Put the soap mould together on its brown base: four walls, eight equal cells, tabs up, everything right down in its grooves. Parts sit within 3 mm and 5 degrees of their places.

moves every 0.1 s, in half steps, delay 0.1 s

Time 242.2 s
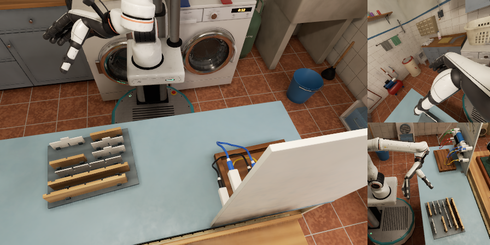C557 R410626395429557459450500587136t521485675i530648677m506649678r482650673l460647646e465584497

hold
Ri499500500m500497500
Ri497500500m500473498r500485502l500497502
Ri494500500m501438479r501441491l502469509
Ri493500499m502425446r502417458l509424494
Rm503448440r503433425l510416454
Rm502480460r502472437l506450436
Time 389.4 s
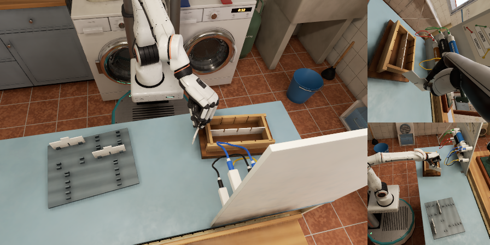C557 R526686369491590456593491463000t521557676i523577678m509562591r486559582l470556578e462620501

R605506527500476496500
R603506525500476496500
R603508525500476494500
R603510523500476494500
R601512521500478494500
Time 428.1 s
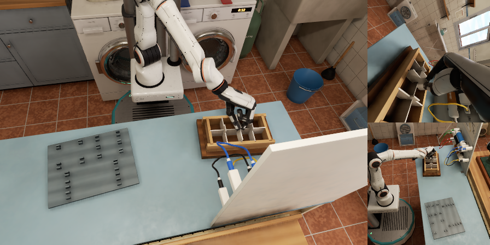C557 R569706378514586451599487505000t522558676i524577678m509562593r487558584l471555579e471620484

R498508502
R498510500
R498510500
R498508502
R498508502
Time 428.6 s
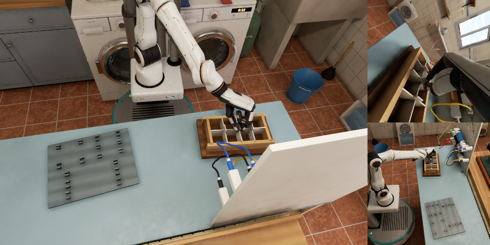C557 R569709378514586451599487505000t522558676i524577678m509562593r487558584l471555579e471620484

R498508500
R498510500
hold
R498502502
hold
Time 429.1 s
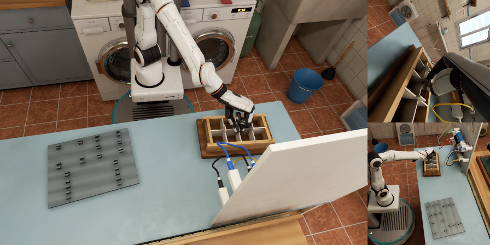C557 R569711378514586451599487505000t521558676i524577678m509562593r487558584l471555579e472620483

hold
Rt500496499i499503500m499497499r499497499l500499498
Rt501497498
Rt501497498i499504500m499497499r499497499l500499499
Rt500493500i499504500m499498498
Rt499494501i500504500r500499500
Rt498497502i501503500
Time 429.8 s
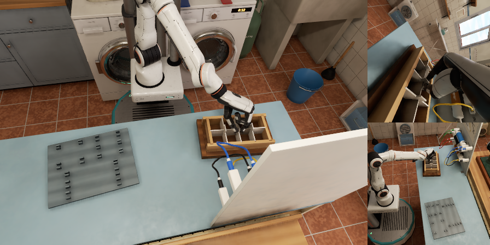C557 R569711379514586451599487505000t522554674i523580677m508559592r486554583l470553578e472620483

hold
Rt499500501i502501500
hold
Ri502500500
hold
Ri502500500
R498496500t501495501i496504501m501504515r500502507l500502506
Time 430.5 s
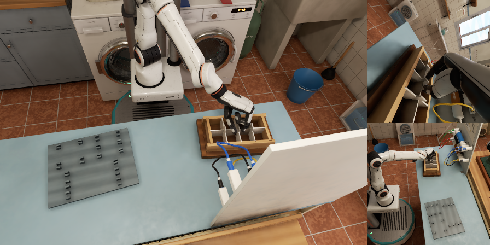C557 R569711379514586451599487505000t520549676i526584678m507558590r486554583l470553578e472620483

R498486500t502489501i496511501
R498472502t501484500i496515500m501505510r500501506
R498450508t501483500i498516500m500501502l501501502
R499440520500500502500t500483500i498517500m500500501r500501502
R500464554500500508500t500483500i499517500r500501502l500500501
